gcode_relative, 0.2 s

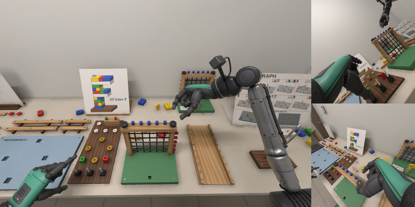R 456 -81 1042, -31 57 -76, 93 34 -13, 28, tips 15 17 124, 15 76 125, 6 44 74, -10 40 66, -21 39 60. L 319 304 874, 67 -34 -66, -58 31 -75, 72, tips 15 12 123, 15 -105 124, 6 -44 74, -10 -40 66, -22 -39 60. Base. Head 0 35. Camera 121 -1 1355, 77 0 -64, 0 -100 0

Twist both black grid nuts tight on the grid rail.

T1 G91 G1 X0.5 Y0.6 Z-0.2 A0.0 B0.0 C0.0 S27.9
T2 G91 G1 X0.4 Y0.5 Z-0.3 A0.0 B0.0 C0.0 S71.4
M100 (base) 18.1 22.3 0.4
